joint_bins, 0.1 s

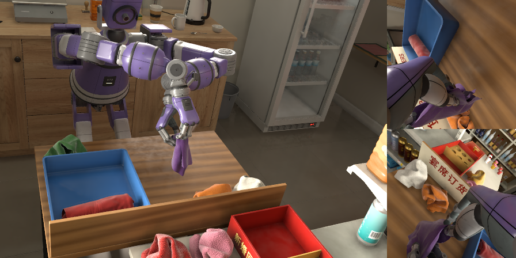R joints 145 -4 -107 59 96 -68 53, 612 122 203, -14 -3 -99, 97 20 -14, 0, tips 14 37 125, 22 50 126, 4 50 127, -12 47 122. L joints 131 46 -97 118 62 -67 -18, 553 127 130, 55 45 -70, -22 89 40, 0, tips 15 -37 126, 22 -53 126, 4 -51 126, -13 -48 122. Torso joints 341. Base. Camera 1634 -404 927, -75 41 -52, 39 91 16

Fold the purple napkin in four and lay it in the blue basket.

128 128 128 128 128 128 128 1 128 128 128 128 128 128 128 128 128 128 128 128 128 128 128 128 128 128 128 0 128 128 128 128 128 128 128 128 128 128 128 128 128 128 128 128
